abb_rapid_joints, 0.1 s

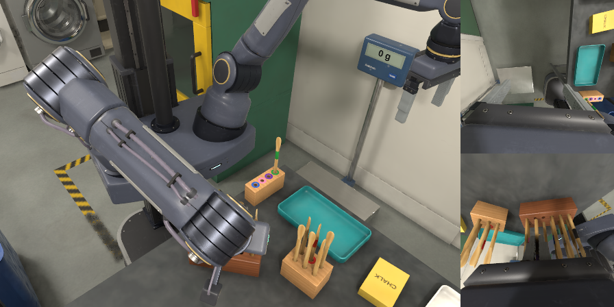R joints -6 48 6 62 5 93 59, 510 -74 127, -40 40 -82, -70 -71 0, 6. L joints 6 23 -7 62 -17 90 -13, 499 390 233, 0 0 -100, 0 -100 0, 110. Torso joints 418. Camera 834 -291 666, -64 39 -66, 52 85 0
T_ROB_R: MoveAbsJ [-5.6,47.9,6.4,62.0,5.0,92.7,59.1], vmax, fine, tool0;
T_ROB_R: g_MoveTo 6.3;
T_ROB_L: MoveAbsJ [5.7,23.2,-7.1,62.2,-16.8,90.3,-12.8], vmax, fine, tool0;
T_ROB_L: g_MoveTo 110.0;
Set_torso [417.6];

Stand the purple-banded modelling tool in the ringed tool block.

T_ROB_R: MoveAbsJ [-5.5,52.1,6.0,52.0,5.0,98.1,59.7], vmax, fine, tool0;
T_ROB_R: g_MoveTo 0.4;
T_ROB_L: MoveAbsJ [5.7,23.3,-7.1,62.2,-16.8,90.3,-12.9], vmax, fine, tool0;
